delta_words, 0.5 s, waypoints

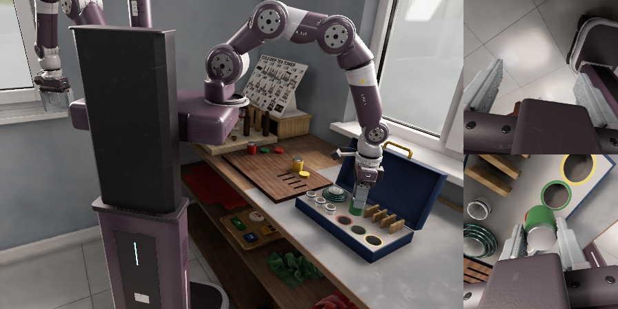R 393 518 809, 0 100 1, -26 1 -97, 40. L -663 387 1207, 0 100 0, 97 0 -22, 94. Base. Camera 645, 1 42 91, 100 -3 0

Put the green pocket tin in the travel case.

R right 6 down 34 near 32 tipaway 0 close 40 L away 1 B500500500
